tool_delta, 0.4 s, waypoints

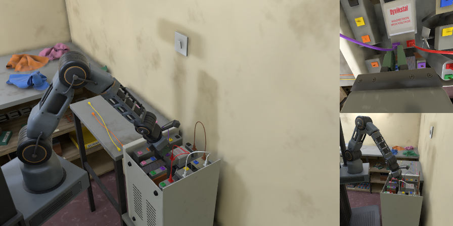R -18 890 1071, 36 90 25, 57 0 -82, 9. Camera 968, 0 55 84, 100 -1 0

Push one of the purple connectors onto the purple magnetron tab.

R496500505501497500499
